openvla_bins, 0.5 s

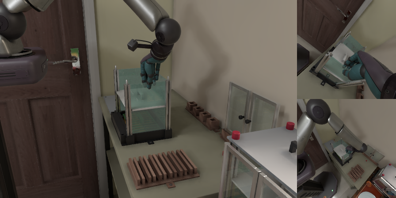R -1 -52 926, -1 91 42, -37 -39 84, 0, tips 15 41 124, 22 57 126, 4 56 126, -13 56 122, -28 69 110. Base. Camera 506, -1 -94 -35

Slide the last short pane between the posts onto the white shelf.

128 128 128 128 128 128 36 127 117 130 128 136 129 128 135 129 128 134 128 128 133 128 128 128 128
